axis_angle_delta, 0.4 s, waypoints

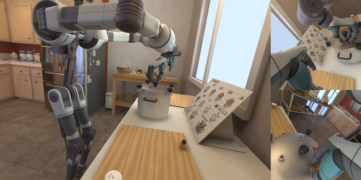R 611 16 1074, 3 4 -100, -85 -52 -4, 18, tips 21 39 153, 34 77 154, 9 77 154. L 691 254 1149, -1 0 -100, -62 78 0, 37, tips 21 -19 154, 21 -97 155, 9 -55 93. Base. Camera 646 -895 1213, -18 96 -24, 98 20 8

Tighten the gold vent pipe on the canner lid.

right position: 0.2 -0.1 0.1; rotation: -0.10 -0.07 0.99 9.6; gripper: 1.9; thumb: 0.0 0.0 0.0; index: -0.1 0.1 0.1; middle: 0.0 0.1 0.0
left position: 0.0 -0.1 0.1; rotation: 0.17 -0.98 0.07 0.1; gripper: 3.6; thumb: 0.0 0.0 0.0; index: 0.0 0.0 0.0; middle: 0.0 0.0 0.0
base: 0.0 0.0 0.0
